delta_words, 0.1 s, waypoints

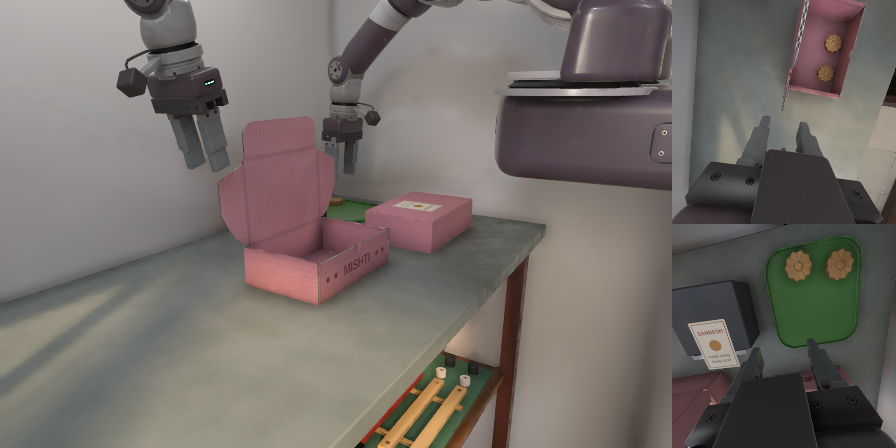R 9 197 1124, -6 100 4, 58 0 82, 63. L -184 102 692, 14 97 21, 84 0 -55, 39. Base. Camera 318, 0 28 96, 100 1 0

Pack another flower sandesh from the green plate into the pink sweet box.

R left 25 away 36 tipaway 5 cw 2 tipleft 6 L right 1 up 1 near 1 ccw 1 B500500500
